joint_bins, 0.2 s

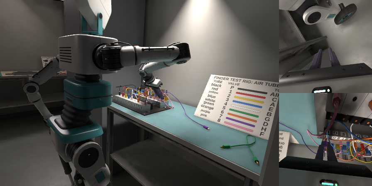R joints 98 27 -113 114 43 -73 102, 548 -83 940, 69 1 -72, -1 100 0, 12. L joints -52 17 12 74 113 -27 -30, 63 372 513, 49 -19 -85, -77 36 -52, 30. Torso joints 375. Base. Camera -325 -834 1207, 65 73 -21, 75 -65 5

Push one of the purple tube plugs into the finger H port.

127 128 128 127 127 129 128 1 128 128 128 128 128 128 128 59 128 128 128 128
